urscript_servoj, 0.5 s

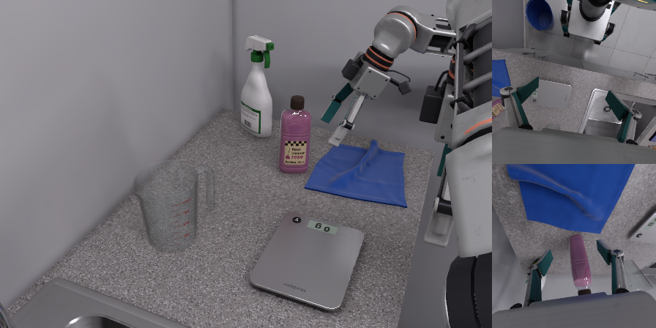R joints -13 117 43 90 -88 83 149, 667 -481 112, 41 19 -89, -42 91 0, 102. L joints 157 1 -85 77 -91 131 -143, 415 -56 263, 0 0 -100, 0 100 0, 144. Torso joints 152. Camera 450 510 660, 34 -77 -55, -91 -40 0
servoj([-0.2314, 2.0396, 0.7428, 1.5705, -1.5401, 1.4499, 2.6000]) # right
rq_move(75) # right
servoj([2.7320, 0.0109, -1.4796, 1.3357, -1.5916, 2.2806, -2.4988]) # left
rq_move(0) # left
set_torso([0.152])

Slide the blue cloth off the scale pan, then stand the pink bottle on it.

servoj([-0.4554, 2.2252, 0.8448, 1.3658, -1.4456, 1.3570, 2.6178]) # right
rq_move(99) # right
servoj([2.7267, 0.0113, -1.4803, 1.3371, -1.5912, 2.2779, -2.4970]) # left
set_torso([0.153])
